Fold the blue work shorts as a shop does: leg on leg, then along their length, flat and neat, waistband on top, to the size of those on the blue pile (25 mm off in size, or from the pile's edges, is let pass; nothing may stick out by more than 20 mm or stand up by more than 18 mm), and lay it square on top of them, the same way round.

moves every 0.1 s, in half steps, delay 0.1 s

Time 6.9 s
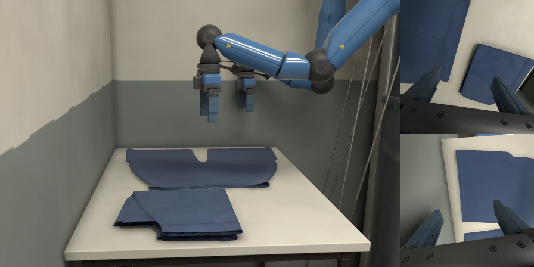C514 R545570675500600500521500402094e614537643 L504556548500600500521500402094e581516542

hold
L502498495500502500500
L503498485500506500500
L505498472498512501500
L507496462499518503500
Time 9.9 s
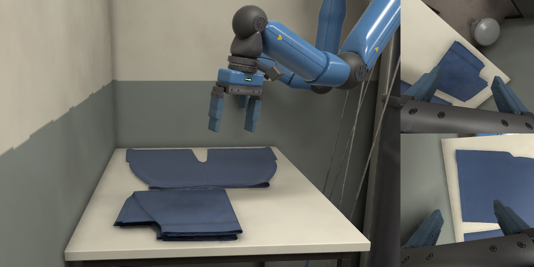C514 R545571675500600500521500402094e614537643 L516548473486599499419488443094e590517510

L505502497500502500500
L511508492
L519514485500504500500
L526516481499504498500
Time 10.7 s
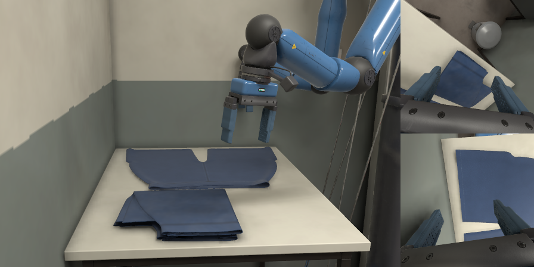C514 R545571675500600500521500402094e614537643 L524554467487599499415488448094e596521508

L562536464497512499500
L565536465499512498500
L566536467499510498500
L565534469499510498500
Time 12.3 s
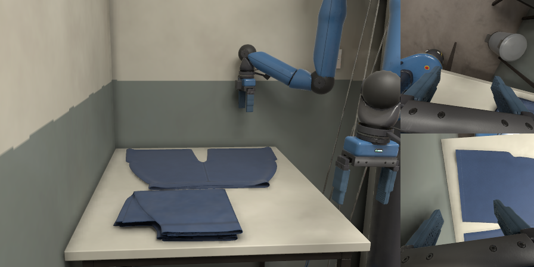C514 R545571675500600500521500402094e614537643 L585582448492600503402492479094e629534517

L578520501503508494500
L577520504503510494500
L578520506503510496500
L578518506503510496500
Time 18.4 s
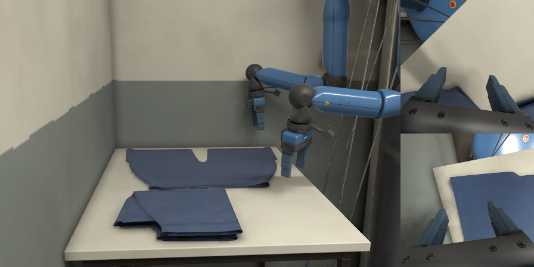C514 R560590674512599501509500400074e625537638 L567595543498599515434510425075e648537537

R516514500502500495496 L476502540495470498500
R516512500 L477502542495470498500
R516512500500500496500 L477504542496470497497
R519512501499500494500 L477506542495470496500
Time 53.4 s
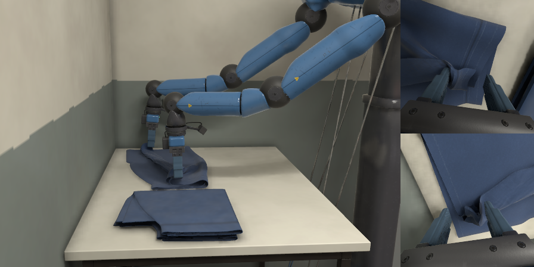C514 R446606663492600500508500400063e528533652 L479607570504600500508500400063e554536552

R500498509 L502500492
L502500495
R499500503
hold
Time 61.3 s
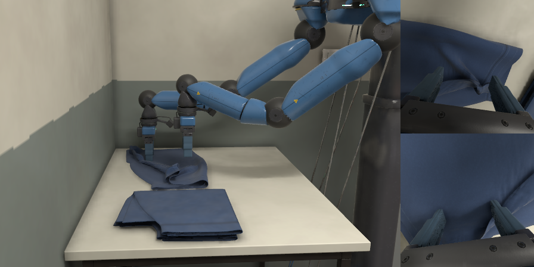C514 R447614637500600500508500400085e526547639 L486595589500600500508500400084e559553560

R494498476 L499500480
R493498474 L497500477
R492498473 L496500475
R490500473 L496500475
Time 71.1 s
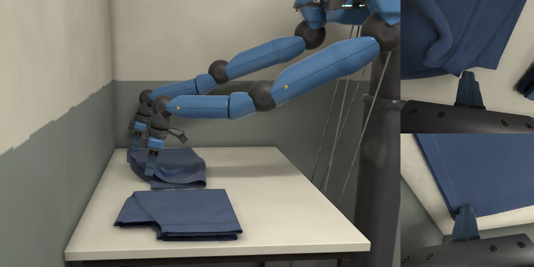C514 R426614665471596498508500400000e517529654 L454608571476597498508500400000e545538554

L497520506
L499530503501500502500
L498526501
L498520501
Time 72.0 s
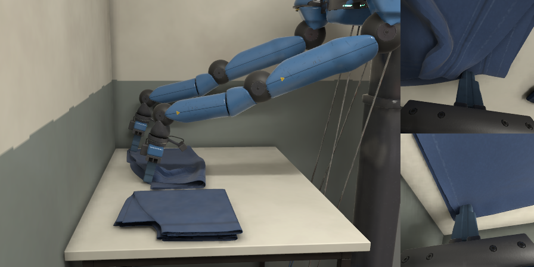C514 R426614665471596498508500400000e517529654 L453615571475597498508500400000e542533555

L503490489
L506480481499500498500
L507470480
L509466486500500496500
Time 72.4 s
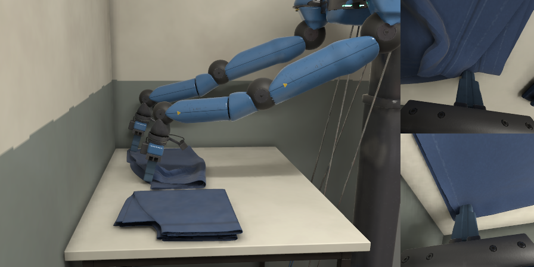C514 R426614665471596498508500400000e517529654 L454612569475597498508500400000e545539553

L512464493501500493500
L517462498500500491500
L521464500501500490500
L522464502502500492500
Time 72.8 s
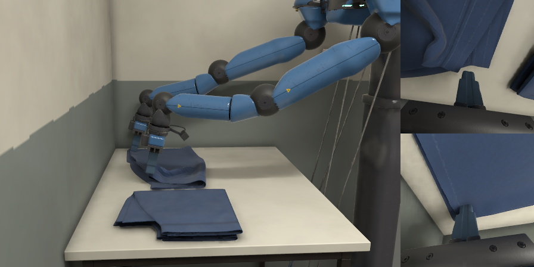C514 R426614665471596498508500400000e517529654 L457604567480598498508500400000e547542551

L524468503501500493500
L526474511498500492500
L524478519499500494500
L519484519500500496500
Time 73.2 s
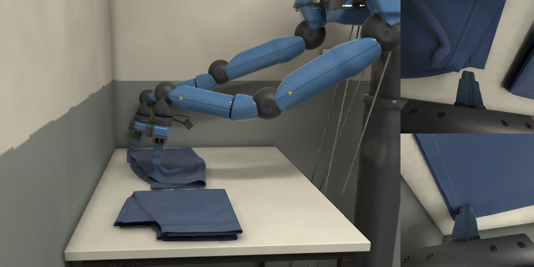C514 R426614665471596498508500400000e517529654 L463596569486599499508500400000e549545552

L513492516501500497500
L507496510501500497500
hold
hold
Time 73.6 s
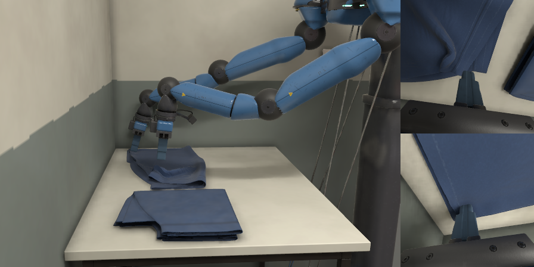C514 R426614665471596498508500400000e517529654 L465595572488599499508500400000e549546553

hold
hold
L496504500
L492508502499500503500
L488512502500500504500
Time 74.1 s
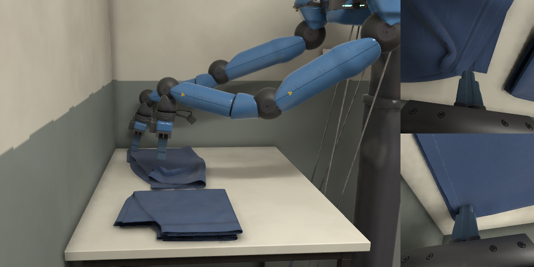C514 R426614665471596498508500400000e517529654 L464596572487599499508500400000e549545553

L486516503500500504500
L484520504500500504500
L482526505498500505500
L484528504499500507500
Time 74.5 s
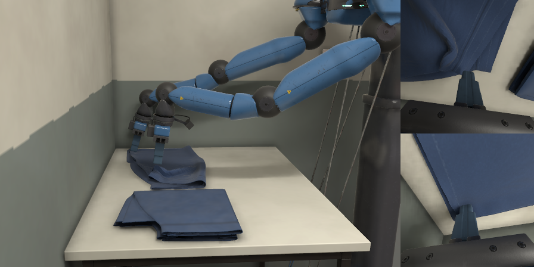C514 R426614665471596498508500400000e517529654 L462599572485599499508500400000e548544554

L490528503
L496530502499500503500
L496530502
L498530501
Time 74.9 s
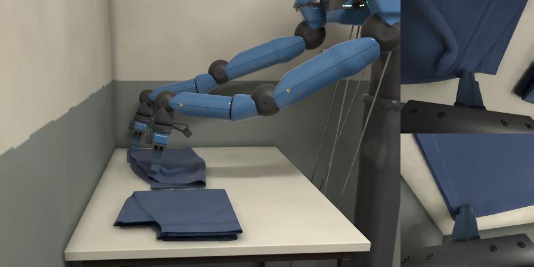C514 R426614665471596498508500400000e517529654 L460606573482598498508500400000e548543554

L498528501
L498528501
L498524501
L500518500
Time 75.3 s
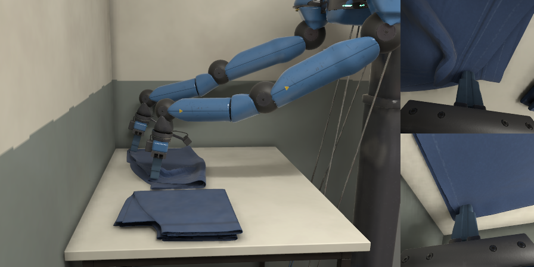C514 R426614665471596498508500400000e517529654 L459613573481598498508500400000e546540555

L500512500
hold
hold
hold
L501504497
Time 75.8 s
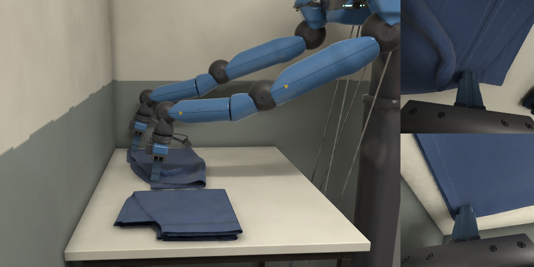C514 R426614665471596498508500400000e517529654 L459614573481598498508500400000e546539555

L502504495
L504504491
L507504487500500500500
L508504485
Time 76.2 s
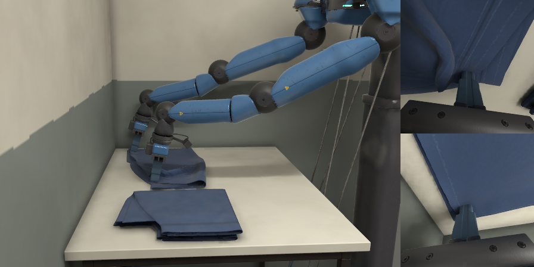C514 R426614665471596498508500400000e517529654 L459614572481598498508500400000e546541554

L507504483
L507504480
L507504480
L508504482
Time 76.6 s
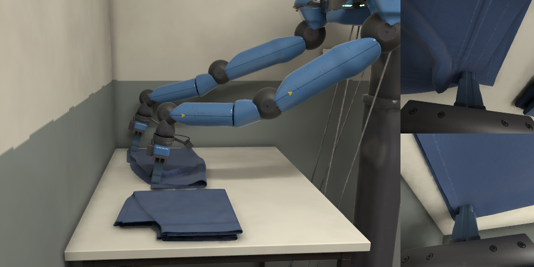C514 R426614665471596498508500400000e517529654 L461614568481598499508500400000e549546552

L508504482
L507504483
L507504483
L508504482
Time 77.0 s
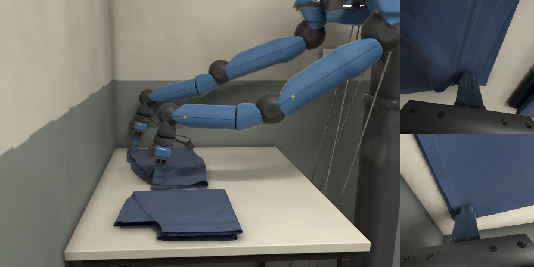C514 R426614665471596498508500400000e517529654 L462614565481598499508500400000e551548550

L507504483
L505504488
L504504491
hold
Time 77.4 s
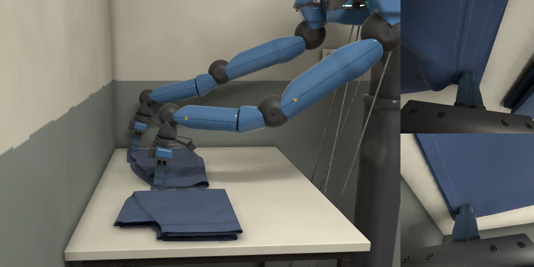C514 R426614665471596498508500400000e517529654 L463614563481598499508500400000e552550549

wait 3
L502504495
L503504494
L504504491
L503504489
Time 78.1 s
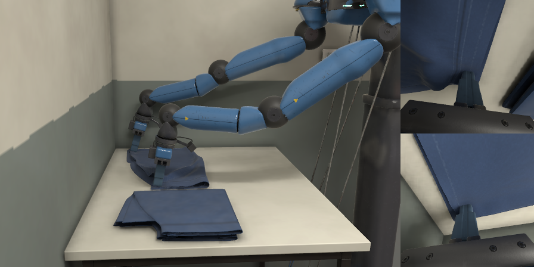C514 R426614665471596498508500400000e517529654 L463614562481598499508500400000e553551548

L504502491
L504502491
hold
hold
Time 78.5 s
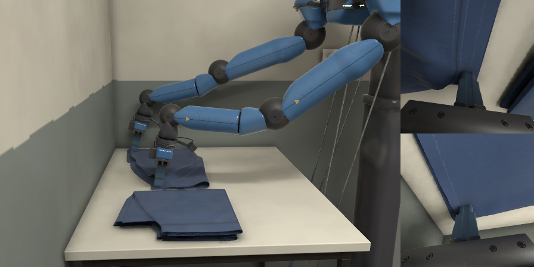C514 R426614665471596498508500400000e517529654 L464614561481598499508500400000e553552547

hold
R500496500 L501494497
R500490500 L502482499
R500482500 L503470501
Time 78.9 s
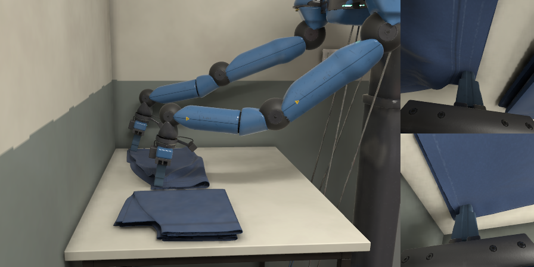C514 R426613665471596498508500400000e518531654 L464613560481598498508500400000e553552547

R502474499 L504462503
R507470501 L507460505
R509468500500500500514 L510462510500500500514
R512468501499500498500 L513464525
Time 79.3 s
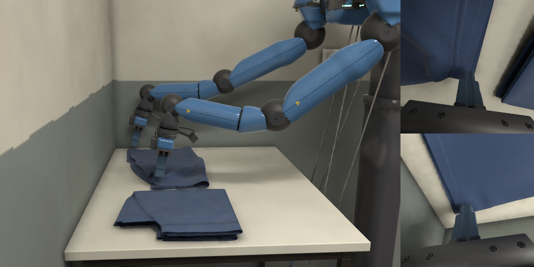C514 R427607665471596498508501400000e522540653 L465604561481598498508500400000e555553548

R516472500500500496523 L517468541500500500523
R518476499 L522472554
R518478499501500497519 L525476564500500500519
R516484500 L526482570
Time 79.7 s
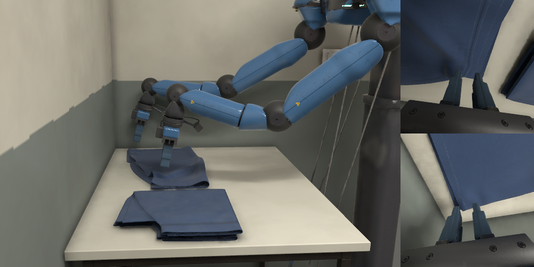C514 R430602665473596498508500400030e525544653 L469598571481598498508500400029e556554551

R513488500499500498510 L527486572500500500510
L528490569
R502498499500500500509 L526494565500500500509
L524498562
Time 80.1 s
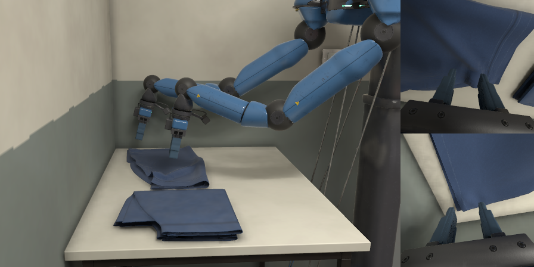C514 R433600665474597498508500400049e526546653 L475596586481598498508500400049e559555558

R500500500500500500509 L523500560500500500509
R500500500 L525500559
L525500559
L525502559
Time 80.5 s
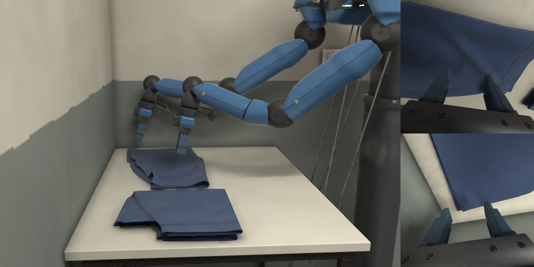C514 R433600665474597498508500400060e526546653 L480596600481598498508499400060e561554565

L525502559
L525504559501500502500
L525504559
L524506557
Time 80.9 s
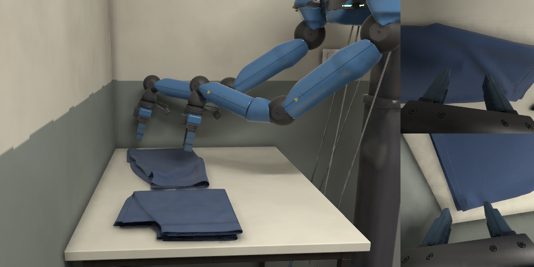C514 R433600665474597498508500400060e526546653 L487597614480598498508500400060e564553573

L522506554
L520508546
L515508537
L512506527
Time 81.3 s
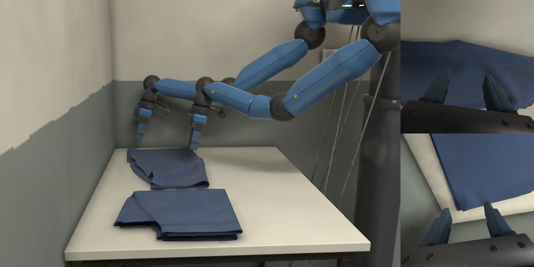C514 R433600665474597498508500400060e526546653 L491598624480598498508500400060e566551577

L508502519
L505502509
L502500504
hold
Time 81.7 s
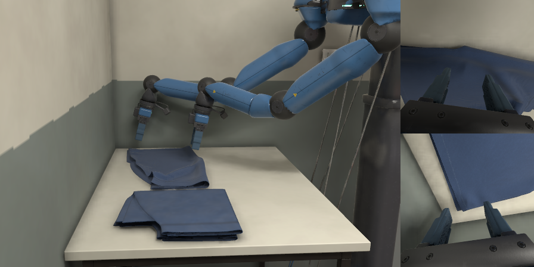C514 R433600665474597498508500400060e526546653 L492599628480598498508500400060e566550579

hold
L502504499
L502510499
L499516498
L499520498
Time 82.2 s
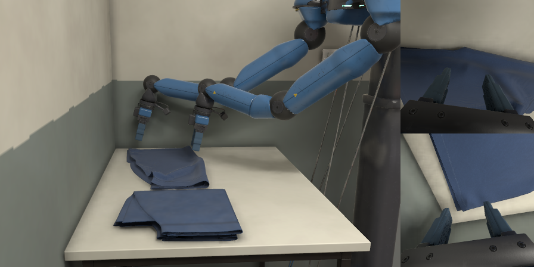C514 R433600665474597498508500400060e526546653 L492601628480598498508500400060e566551579

L500528500
L502534499
L502534499
L500532500
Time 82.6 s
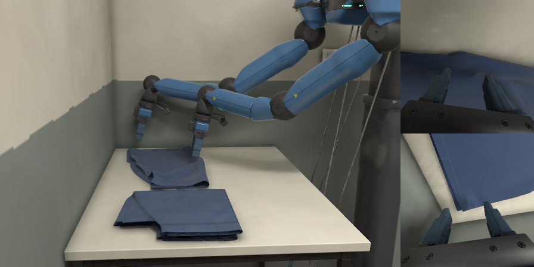C514 R433600665474597498508500400060e526546653 L492608627480598498508500400060e567551579

L500528500
L502524499
L502518499
L500512500
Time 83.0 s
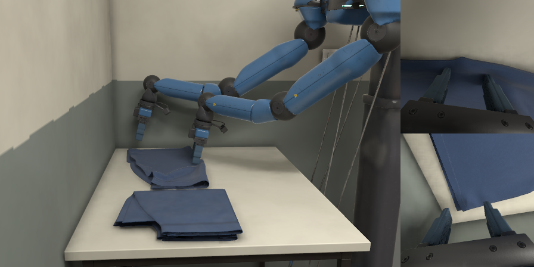C514 R433600665474597498508500400060e526546653 L492614627480598498508500400060e567551579

hold
hold
L502506499500500500493
hold
hold
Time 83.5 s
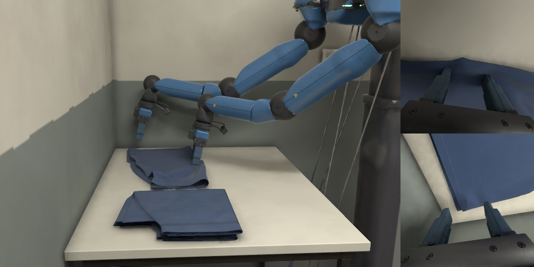C514 R433600665474597498508500400060e526546653 L492614627479598498508500400060e566551579

L502504499500500500504
hold
hold
L500504500500500500493
hold
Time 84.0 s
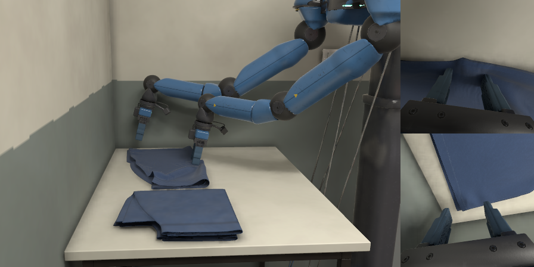C514 R433600665474597498508500400060e526546653 L492614627479598498508500400054e567551579

hold
L502504499
L502504499502500499494
hold
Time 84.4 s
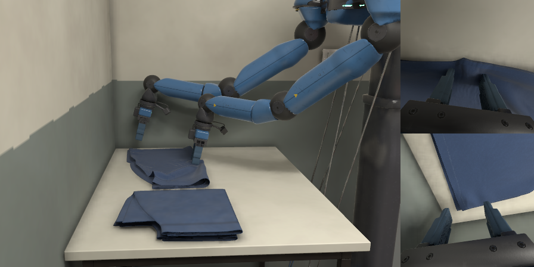C514 R433600665474597498508500400060e526546653 L492614627479598498508500400042e567551579

hold
L502504499500500500493
hold
hold
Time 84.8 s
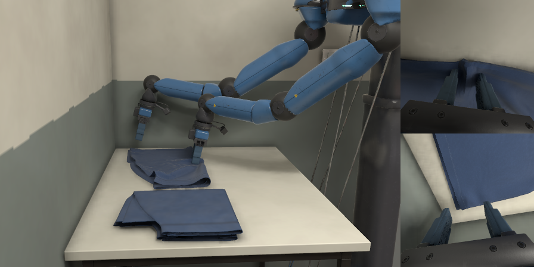C514 R433600665474597498508500400060e526546653 L492614627479598499508500400035e567551579

L502504499500500500494
hold
hold
L502504499499500498493
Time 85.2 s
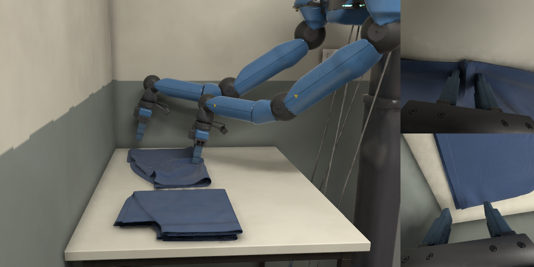C514 R433600665474597498508500400060e526546653 L492614627479598499508500400030e567551579

hold
hold
hold
L502504499500500500493
hold
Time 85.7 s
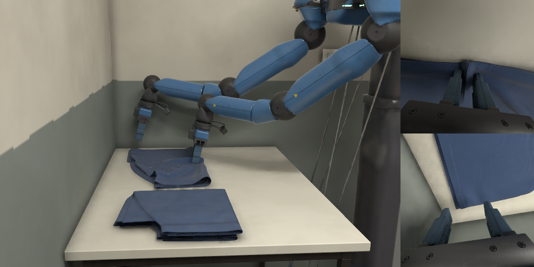C514 R433600665474597498508500400060e526546653 L492614627479598498508500400024e566551579

hold
hold
L502504499500500500493
hold
hold
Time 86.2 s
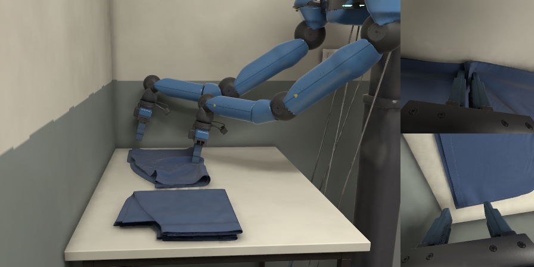C514 R433600665474597498508500400060e526546653 L492614627479598498508500400012e567551579

hold
L502504499499500498495
hold
hold
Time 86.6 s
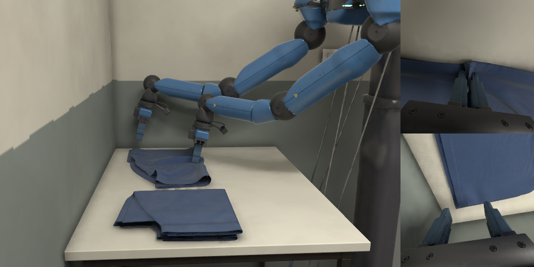C514 R433600665474597498508500400060e526546653 L492614627479598498508500400009e567551579

hold
L502504499500502500495
hold
hold
hold
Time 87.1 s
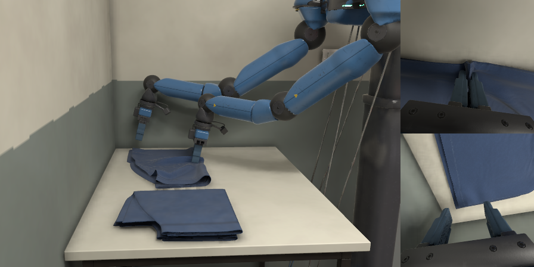C514 R433600665474597498508500400060e526546653 L492614627479598499507500400008e567551579

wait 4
L502504499504500500500
L502504499509500500500
L502502499516500500500
L502502499523500501500
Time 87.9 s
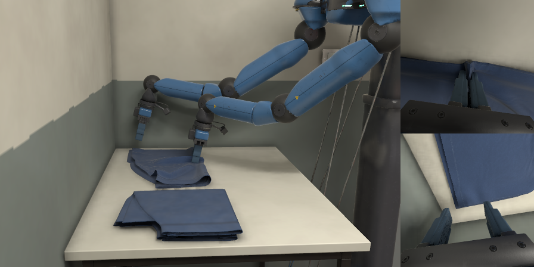C514 R433600665474597498508500400060e526546653 L492614627479598503507505400008e567553578

L502500499528500501500
L502500499528500501500
R501500493 L502498499529500503500
R502500483501500497500 L501498502529500503500
